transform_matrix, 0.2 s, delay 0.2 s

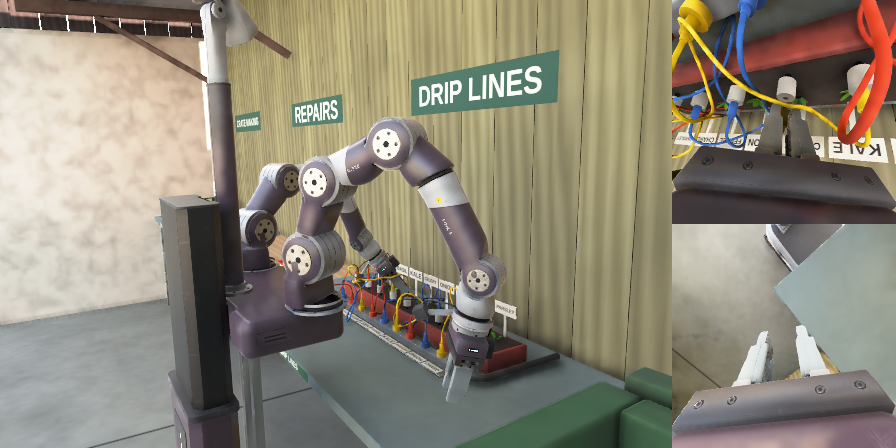R 205 -449 181, -12 19 -97, 52 85 10, 32. L 588 227 129, 54 -33 -77, 53 85 1, 11. Base. Camera -368 -1096 636, 46 87 -17, 88 -48 -4
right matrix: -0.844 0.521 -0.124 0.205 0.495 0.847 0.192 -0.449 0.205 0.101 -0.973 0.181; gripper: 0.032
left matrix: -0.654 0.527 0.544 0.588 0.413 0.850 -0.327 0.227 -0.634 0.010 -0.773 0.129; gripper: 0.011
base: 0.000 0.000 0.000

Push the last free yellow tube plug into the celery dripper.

left matrix: -0.655 0.526 0.543 0.585 0.412 0.850 -0.327 0.229 -0.634 0.010 -0.774 0.129; gripper: 0.000
